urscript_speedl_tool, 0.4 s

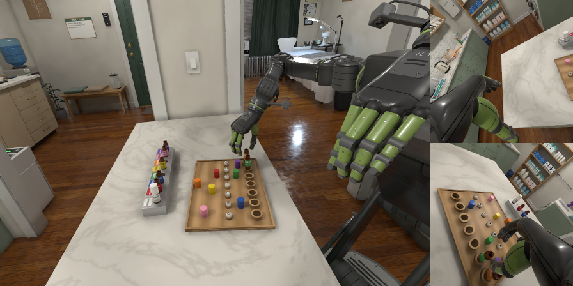R 83 404 689, -4 100 -2, -82 -4 -58, 47, tips 15 16 124, 24 78 126, 6 77 125, -10 40 66, -21 39 60. L 206 176 270, 0 100 0, 91 0 41, 96, tips 15 12 123, 21 -106 124, 4 -106 125, -13 -107 122, -28 -104 102. Base. Camera 511, -3 48 88, 100 6 0

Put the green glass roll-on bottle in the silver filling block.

speedl(in_tool([0.006, -0.025, 0.016, -0.01, 0.00, 0.00]), a=5) # right
rq_move(131) # right
set_thumb([0.000, 0.000, 0.000]) # right
set_index([0.000, 0.000, 0.000]) # right
set_middle([0.000, 0.000, 0.000]) # right
set_ring([0.000, 0.000, 0.000]) # right
set_little([0.000, 0.000, 0.000]) # right
speedl(in_tool([0.000, -0.001, 0.001, 0.00, 0.00, 0.00]), a=5) # left
rq_move(0) # left
set_thumb([0.000, 0.000, 0.000]) # left
set_index([0.000, 0.000, 0.000]) # left
set_middle([0.000, 0.000, 0.000]) # left
set_ring([0.000, 0.000, 0.000]) # left
set_little([0.000, 0.000, 0.000]) # left
set_base([0.000, 0.000, 0.000])
